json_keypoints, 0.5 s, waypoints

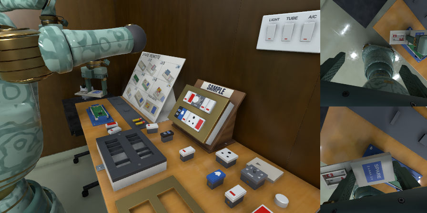R 460 -17 96, 0 1 -100, 25 -97 0, 73. L 400 153 278, 0 0 -100, 0 -100 0, 110. Base. Camera -83 -686 350, 80 46 -38, 50 -87 0
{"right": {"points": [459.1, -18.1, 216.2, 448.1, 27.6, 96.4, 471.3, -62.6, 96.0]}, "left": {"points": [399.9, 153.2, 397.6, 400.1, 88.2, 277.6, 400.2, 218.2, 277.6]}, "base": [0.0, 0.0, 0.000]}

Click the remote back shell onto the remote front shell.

{"right": {"points": [404.0, -85.9, 205.8, 418.4, -45.1, 86.1, 389.3, -124.8, 85.5]}, "left": {"points": [399.8, 152.8, 397.9, 400.0, 87.9, 277.8, 400.1, 217.9, 277.9]}, "base": [0.0, -0.1, 0.000]}
